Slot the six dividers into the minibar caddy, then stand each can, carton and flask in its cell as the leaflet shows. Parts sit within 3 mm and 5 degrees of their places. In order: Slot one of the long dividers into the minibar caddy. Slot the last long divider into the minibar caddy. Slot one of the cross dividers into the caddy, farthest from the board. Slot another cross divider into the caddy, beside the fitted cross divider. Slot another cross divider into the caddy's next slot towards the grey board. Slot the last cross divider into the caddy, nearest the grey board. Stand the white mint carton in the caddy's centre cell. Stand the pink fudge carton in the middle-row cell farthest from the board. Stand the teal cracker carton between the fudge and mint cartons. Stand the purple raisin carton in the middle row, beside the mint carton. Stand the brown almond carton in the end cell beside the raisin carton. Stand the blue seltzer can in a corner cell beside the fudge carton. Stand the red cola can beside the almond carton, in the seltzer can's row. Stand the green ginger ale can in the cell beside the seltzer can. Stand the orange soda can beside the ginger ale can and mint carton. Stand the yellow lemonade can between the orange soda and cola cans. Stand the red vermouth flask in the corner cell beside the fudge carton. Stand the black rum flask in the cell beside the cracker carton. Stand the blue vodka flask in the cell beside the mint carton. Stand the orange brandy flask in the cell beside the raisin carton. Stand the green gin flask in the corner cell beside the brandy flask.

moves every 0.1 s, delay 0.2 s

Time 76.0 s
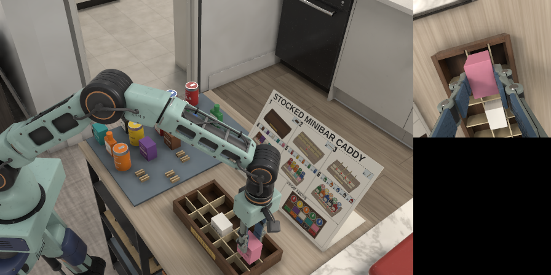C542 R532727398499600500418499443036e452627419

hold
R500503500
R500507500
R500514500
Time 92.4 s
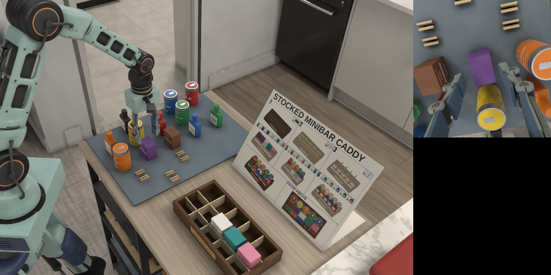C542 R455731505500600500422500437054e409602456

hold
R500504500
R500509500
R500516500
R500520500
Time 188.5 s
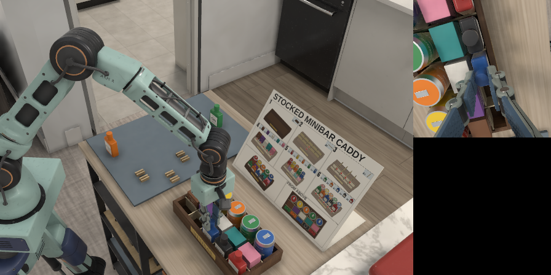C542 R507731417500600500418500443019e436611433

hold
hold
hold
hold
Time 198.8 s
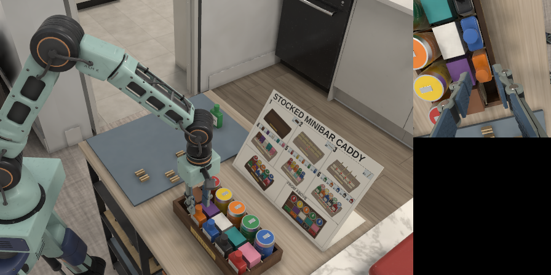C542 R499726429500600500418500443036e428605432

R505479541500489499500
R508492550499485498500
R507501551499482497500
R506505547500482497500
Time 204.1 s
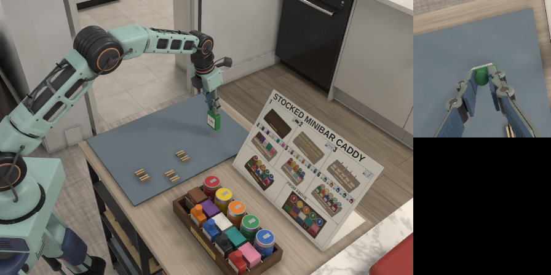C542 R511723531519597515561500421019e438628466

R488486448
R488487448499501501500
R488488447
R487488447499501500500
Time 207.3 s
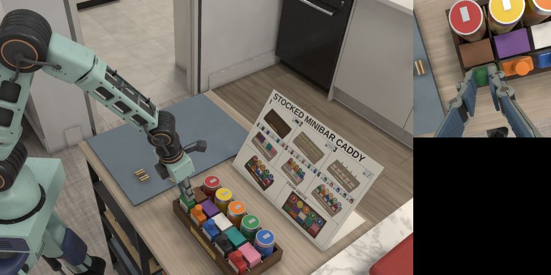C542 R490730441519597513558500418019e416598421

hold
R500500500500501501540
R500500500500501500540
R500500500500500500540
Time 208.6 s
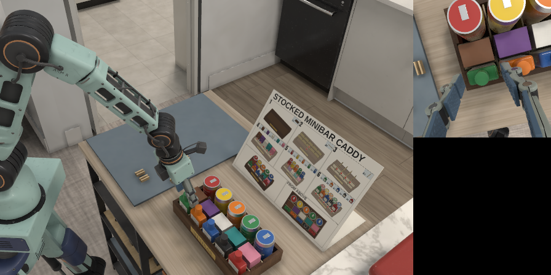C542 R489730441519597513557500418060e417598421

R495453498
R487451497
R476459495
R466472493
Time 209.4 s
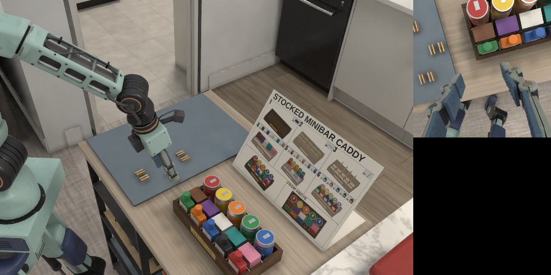C542 R475702438520597513557500418060e387590422

hold
hold
hold
hold
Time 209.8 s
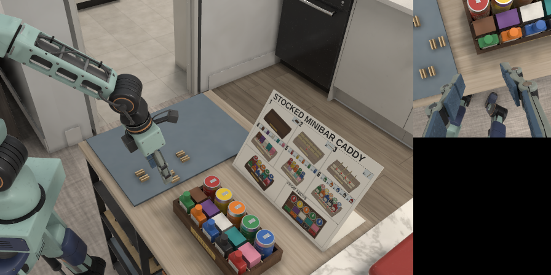C542 R472701437519597513557500418060e383589422

hold
hold
hold
hold
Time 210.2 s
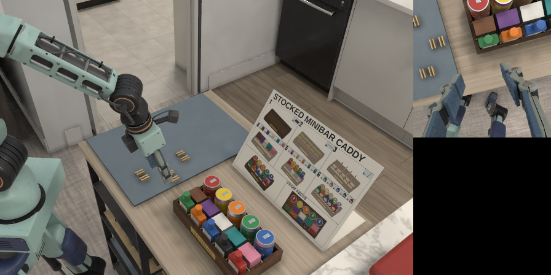C542 R472701437519597513557500418060e383589422

hold
hold
hold
hold
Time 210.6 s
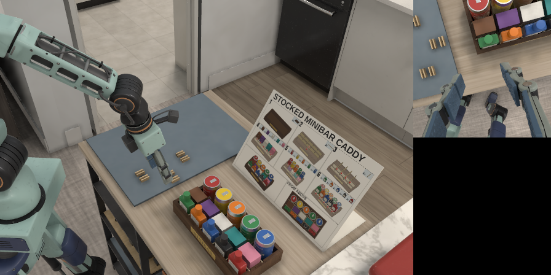C542 R472701437519597513557500418060e383589422

done
